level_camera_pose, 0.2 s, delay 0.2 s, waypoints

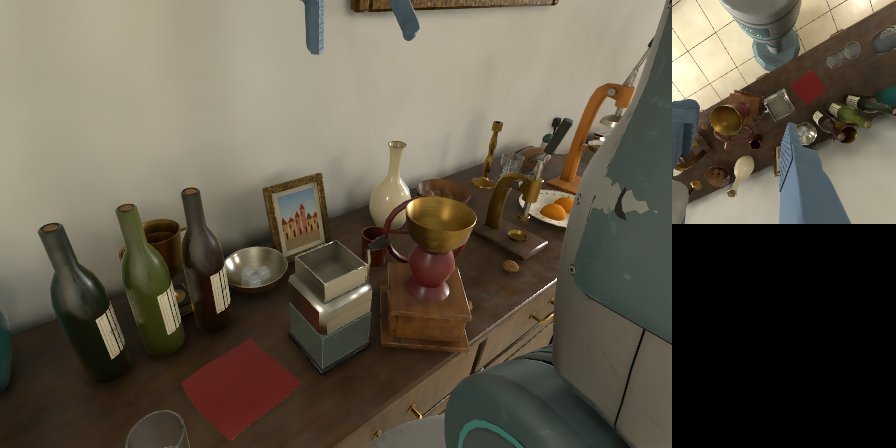R -14 67 498, 0 100 0, -99 0 14, 90. Camera 616, 1 53 85, 100 -2 0
R496517374500600500401500514090

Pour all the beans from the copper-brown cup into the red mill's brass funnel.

R498532385500600494400500500090
